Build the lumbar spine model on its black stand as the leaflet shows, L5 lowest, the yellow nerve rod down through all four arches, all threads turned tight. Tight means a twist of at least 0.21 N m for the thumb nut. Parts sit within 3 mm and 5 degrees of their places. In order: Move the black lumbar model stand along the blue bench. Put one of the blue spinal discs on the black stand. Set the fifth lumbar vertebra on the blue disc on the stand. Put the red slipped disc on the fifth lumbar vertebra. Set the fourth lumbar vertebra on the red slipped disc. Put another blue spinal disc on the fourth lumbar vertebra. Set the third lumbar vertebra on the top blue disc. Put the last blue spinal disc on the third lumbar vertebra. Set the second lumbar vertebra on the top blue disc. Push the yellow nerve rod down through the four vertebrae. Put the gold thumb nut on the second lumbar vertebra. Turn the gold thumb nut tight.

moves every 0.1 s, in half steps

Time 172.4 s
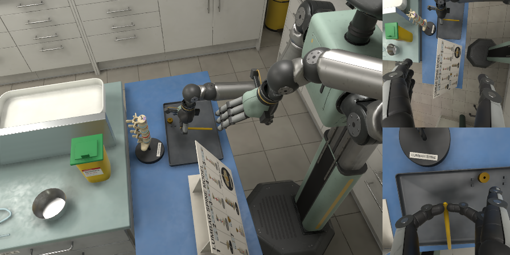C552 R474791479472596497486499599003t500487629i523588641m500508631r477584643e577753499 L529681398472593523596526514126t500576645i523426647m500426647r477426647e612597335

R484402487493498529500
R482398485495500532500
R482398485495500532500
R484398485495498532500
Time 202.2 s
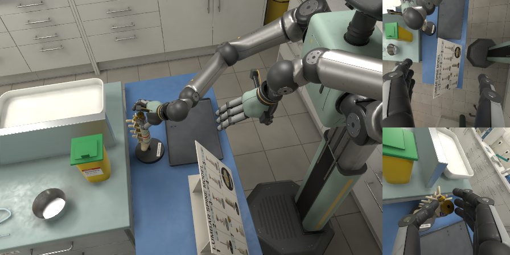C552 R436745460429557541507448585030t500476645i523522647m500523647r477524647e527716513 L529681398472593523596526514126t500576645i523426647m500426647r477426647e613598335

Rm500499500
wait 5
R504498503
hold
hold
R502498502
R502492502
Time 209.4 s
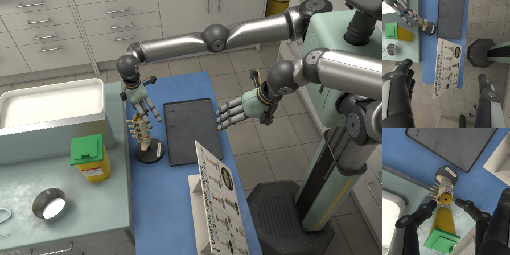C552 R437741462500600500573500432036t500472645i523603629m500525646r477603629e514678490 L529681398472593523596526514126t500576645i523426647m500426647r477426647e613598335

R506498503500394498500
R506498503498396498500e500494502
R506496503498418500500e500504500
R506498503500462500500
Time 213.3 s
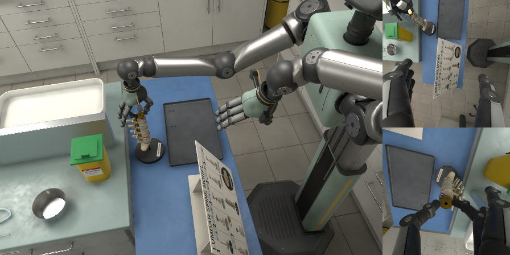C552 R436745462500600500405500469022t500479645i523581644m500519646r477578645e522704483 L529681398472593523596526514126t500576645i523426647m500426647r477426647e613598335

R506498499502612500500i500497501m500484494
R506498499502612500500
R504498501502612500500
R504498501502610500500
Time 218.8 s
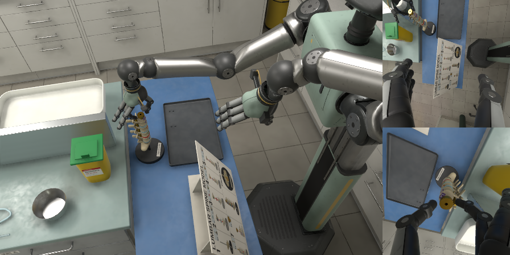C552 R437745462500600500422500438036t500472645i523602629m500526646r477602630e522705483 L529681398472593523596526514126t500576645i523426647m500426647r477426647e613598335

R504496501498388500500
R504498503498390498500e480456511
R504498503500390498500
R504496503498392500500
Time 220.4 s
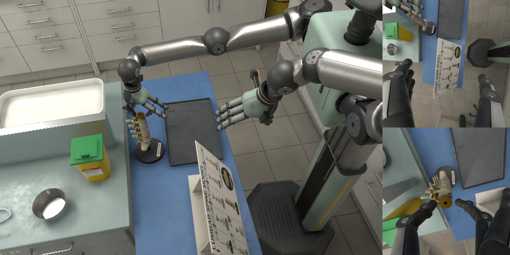C552 R437745462500600500600500492036t500472645i523602629m500526646r477602630e515682490 L529681398472593523596526514126t500576645i523426647m500426647r477426647e613597335

R506498503
hold
R505500505t500502500m500499500
Rt500505500m500495500
Rt500505500
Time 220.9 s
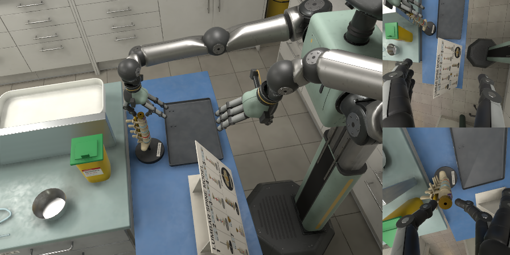C552 R437745462500600500600500492033t500474645i523602629m500524646r477602630e515682490 L529681398472593523596526514126t500576645i523426647m500426647r477426647e613597335

Rt500505500m500495500
Rt500503500m500499500
Rt500503499i500499501m500496499
Rt500507498i500495504m500491497r500497503
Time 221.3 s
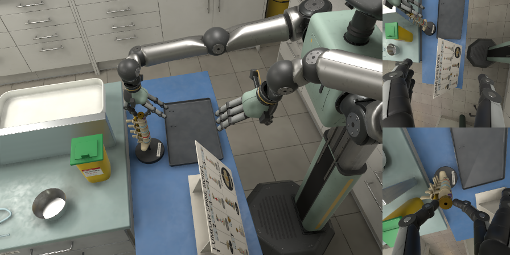C552 R437745462500600500600500492025t500477645i523602630m500520646r477602630e515682490 L529681398472593523596526514126t500576645i523426647m500426647r477426647e613597335

Rt500510496i500494505m500485494r500493505
R506496501500508500500i500494505m500487495r500492506
R506496501500546500500t500512496i500494505m500486495r500494505
R506496501500588502500t500511497i500493505r500493504e503522494
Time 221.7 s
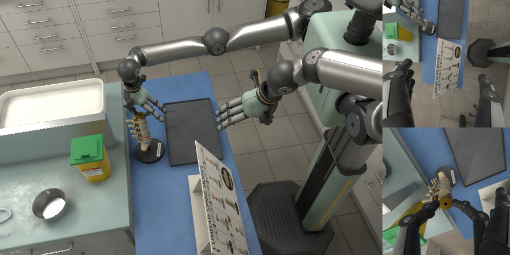C552 R437745462500600500595500469022t500478644i523595636m500518646r477595636e515682490 L529681398472593523596526514126t500576645i523426647m500426647r477426647e613597335

R506496499502608502500i500493505r500493504
R506496499502610502500i500493504r500493504e508536487
R504496499500612502500i500493504r500493504
R504496499500610502500i500493504r500493504
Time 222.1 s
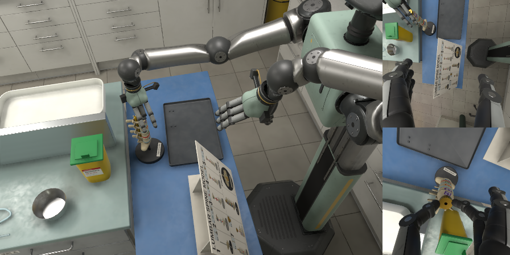C552 R437745462500600500540500408022t500478645i523586641m500518646r477585641e517690488 L529681398472593523596526514126t500576645i523426647m500426647r477426647e613598335

R504496501500610500500i500493504r500493504
R504496501500610500500i500494503r500494503
R504496501502608502500
R504496501502610502500
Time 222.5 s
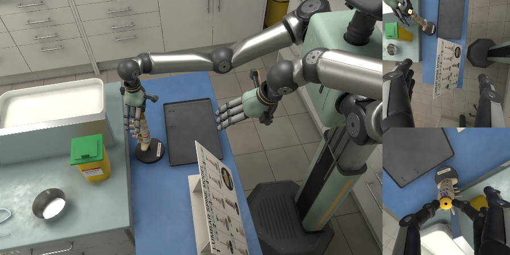C552 R437745462500600500460500408022t500478645i523580644m500518646r477579645e520699485 L529681398472593523596526514126t500576645i523426647m500426647r477426647e613598335

R504496501502612500500i500498501
R504496501502612500500
R504496503502610502500
R504498503502610502500
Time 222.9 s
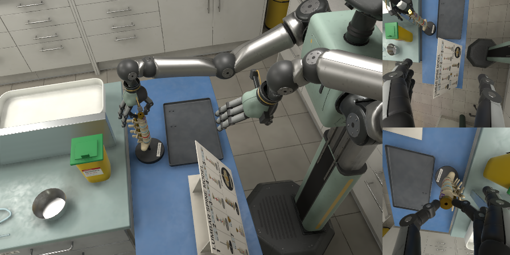C552 R437745462500600500405500470022t500479645i523578645m500519646r477578645e522704483 L529681398472593523596526514126t500576645i523426647m500426647r477426647e613598335

R503498505502610502500
R505498505502610502500
R505498505500610500500
R505498505500610500500
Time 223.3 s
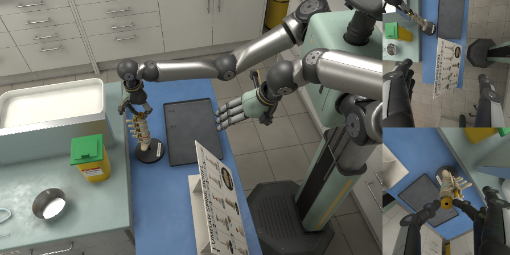C552 R436745462500600499414500551022t500480644i523578645m500520646r477578645e523706483 L529681398472593523596526514126t500576645i523426647m500426647r477426647e613598335

R507498505502610500500
R507498505502610500500
R508498503502610500500
R508498503502608500500t500508497m500483494
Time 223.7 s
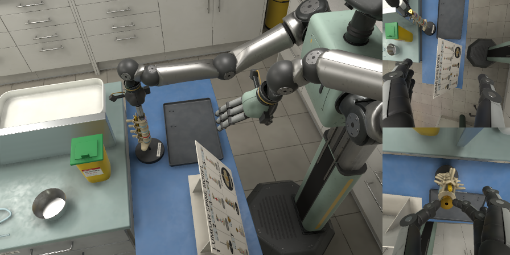C552 R437745462500600500479500598022t500480644i523578645m500520646r477578645e523705482 L529681398472593523596526514126t500576645i523426647m500426647r477426647e613598335

R506498503502610500500
R506498503502612500500
R508498501502610500500
R508498499502610498500
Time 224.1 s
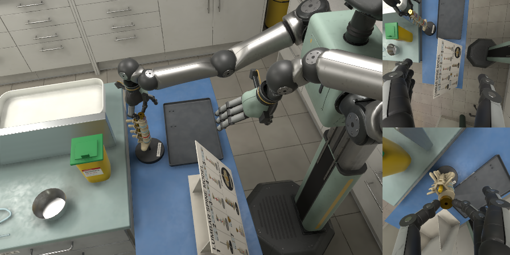C552 R436745463499600500559501581022t500479645i523578645m500519646r477578645e521699480 L529681398472593523596526514126t500576645i523426647m500426647r477426647e613598335

R508496499502610498500
R510496500500612500500
R509496497500610500500e495456479
R509496497502610498500e495456483
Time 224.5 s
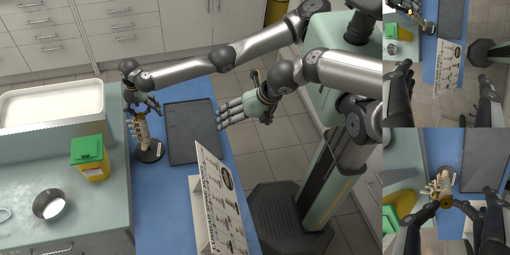C552 R437745463499600500599501510022t500479645i523578645m500519646r477578645e519690475 L529681398472593523596526514126t500576645i523426647m500426647r477426647e613598335

R509496497502610498500
R507496497500604500500
R507496497500564500500
R506496499500520500500
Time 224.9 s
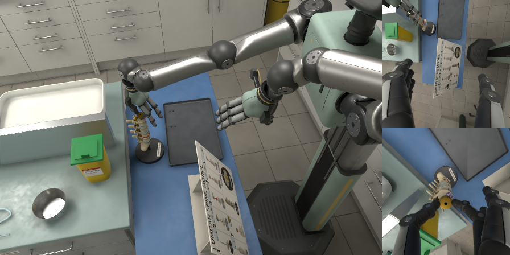C552 R437745463500600500588500452022t500478645i523578645m500518646r477578645e519683473 L529681398472593523596526514126t500576645i523426647m500426647r477426647e613598335

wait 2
Rt500507498m500489496
Rt500503499m500496499
R505498497t500499500m500501500
hold
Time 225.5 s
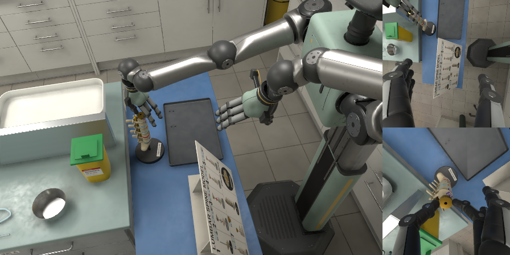C552 R437745462500600500587500451025t500477645i523578645m500520647r477578645e519683473 L529681398472593523596526514126t500576645i523426647m500426647r477426647e613597335

Rt500499500
Rm500501500
Rt500498500m500503500
Rt500495500i500508496m500506500r500508496
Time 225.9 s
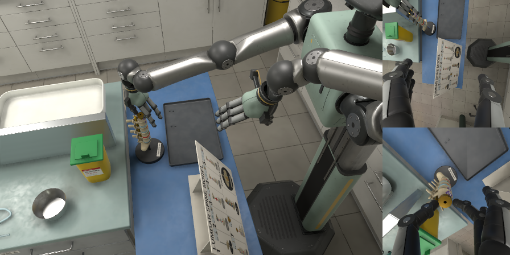C552 R437745462500600500588500452028t500475645i523578645m500521646r477578645e519683473 L529681398472593523596526514126t500576645i523426647m500426647r477426647e613597335

Rt500495500i500514492r500514492
Ri500514492r500514492
Rt500499500i500513491r500513491
R505494505t500501500i500512491r500511492
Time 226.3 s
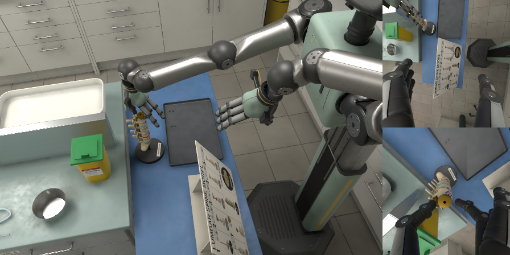C552 R437745462500600500588500452036t500471645i523594636m500525646r477595635e519683473 L529681398472593523596526514126t500576645i523426647m500426647r477426647e613598335

R505492505500492500500i500509493r500509493
R505494505500454500500i500506495
R506498503500412500500e501520506
R506498503500394500500r500502499
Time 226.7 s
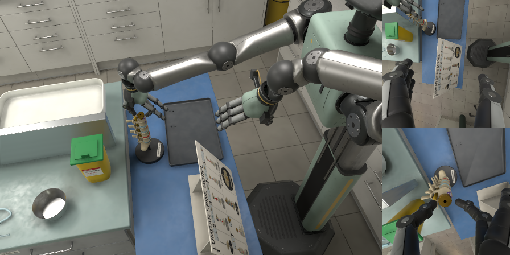C552 R437744462500600500600500495036t500472645i523602630m500526646r477602630e519685473 L529681398472593523596526514126t500576645i523426647m500426647r477426647e613597335

R503498505498388500500e501536516
R503498505498390500500
R505500505498392500500
R505498505498392500500
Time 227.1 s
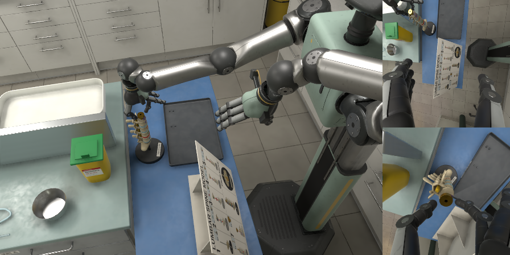C552 R437744462500600500571500571036t500472645i523602629m500526646r477601631e520693477 L529681398472593523596526514126t500576645i523426647m500426647r477426647e613598335

R505498505500390500500r500502498
R504498503500390500500
R503498505498392500500
R504498503496390499500
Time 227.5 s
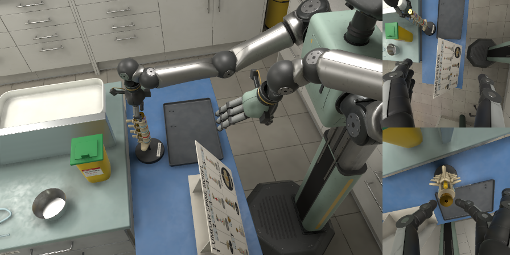C552 R437744462500600500494500600036t500472645i523602629m500526646r477601631e522701481 L529681398472593523596526514126t500576645i523426647m500426647r477426647e613598335

R502500502498392500500
R502498502498392500500
R502498502498390500500
R504498503498388500500
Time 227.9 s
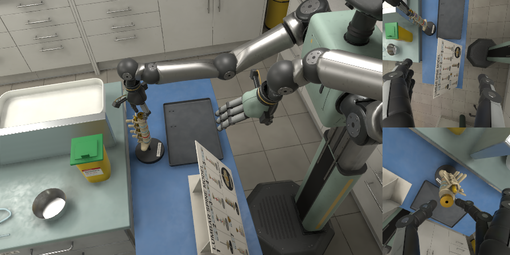C552 R437744462500600500422500562036t500472645i523602629m500526646r477601631e523705483 L529681398472593523596526514126t500576645i523426647m500426647r477426647e613598335

R504498503498392500500
R502498500498392500500
R502500500498388500500
R504498501498388500500
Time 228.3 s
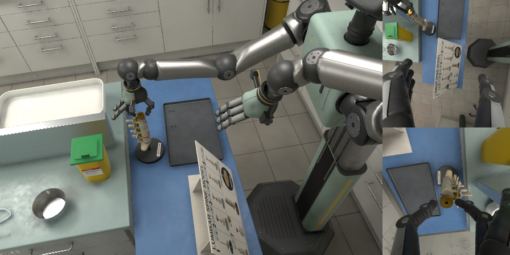C552 R437744462500600500401500484036t500472645i523602629m500526646r477601631e523706483 L529681398472593523596526514126t500576645i523426647m500426647r477426647e613598335

R504498503498392498500
R504498503498392498500
R504498501498390500500
R504498501498390500500e485468508
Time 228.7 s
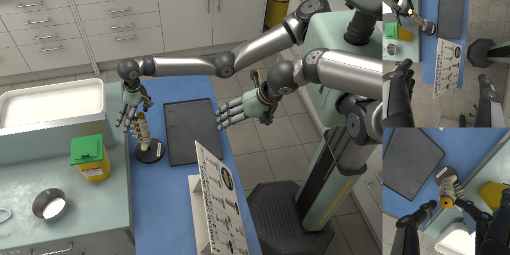C552 R437745462500600500445500416036t500472645i523602629m500526646r477601631e522704483 L529681398472593523596526514126t500576645i523426647m500426647r477426647e613598335

R504498503500390500500
R503496505500388500500
R505498505498390498500
R506496503498390498500
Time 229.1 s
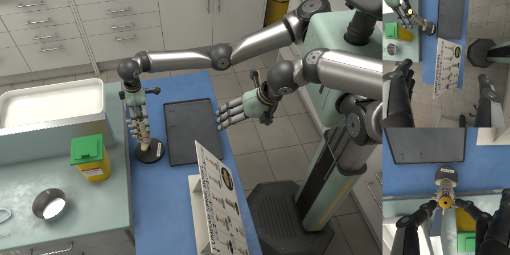C552 R437744462500600500526500404036t500472645i523602629m500526646r477601631e519696485 L529681398472593523596526514126t500576645i523426647m500426647r477426647e613598335

R506496503498392498500
R506498503498390498500
R505498505498392500500
R505498505498392500500
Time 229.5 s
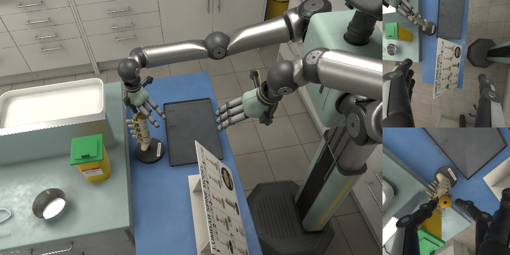C552 R437745462500600500589500455036t500472645i523602629m500526646r477601631e515686489 L529681398472593523596526514126t500576645i523426647m500426647r477426647e613598335

R505496505500398500500
R505496505500436500500
hold
hold
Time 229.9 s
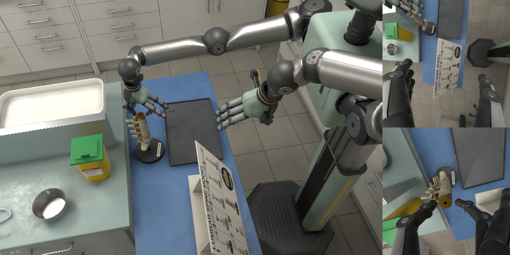C552 R437744462500600500600500492036t500472645i523602629m500526646r477601631e515682490 L529681398472593523596526514126t500576645i523426647m500426647r477426647e613598335

R504498501500500500500
hold
hold
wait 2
R508496501
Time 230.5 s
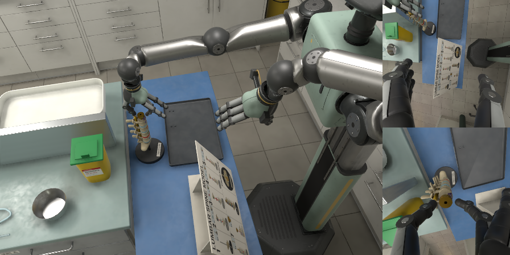C552 R437744462500600500600500492036t500472645i523602629m500526646r477601631e515682490 L529681398472593523596526514126t500576645i523426647m500426647r477426647e613598335

hold
R508498503
hold
R506498503
hold
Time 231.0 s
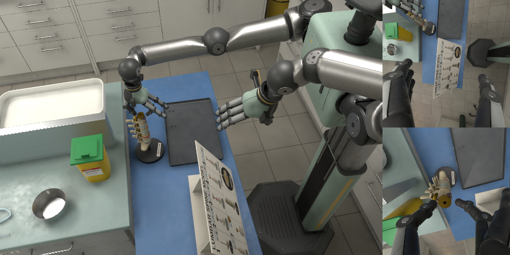C552 R437744462500600500600500492036t500472645i523602629m500526646r477601631e515682490 L529681398472593523596526514126t500576645i523426647m500426647r477426647e613598335

R504498503
R504502503
R504502503t500504500m500497500r500502498
Rt500505500m500495500
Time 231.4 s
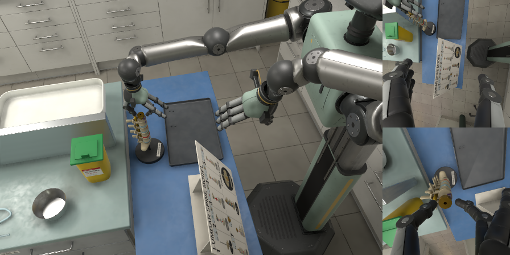C552 R437745462500600500600500492034t500473645i523602629m500525646r477601631e515682490 L529681398472593523596526514126t500576645i523426647m500426647r477426647e613598335

R504498501t500505500
Rt500505500m500495500
Rt500502499m500497499r500502498
Rt500505498i500497502m500493498r500500499
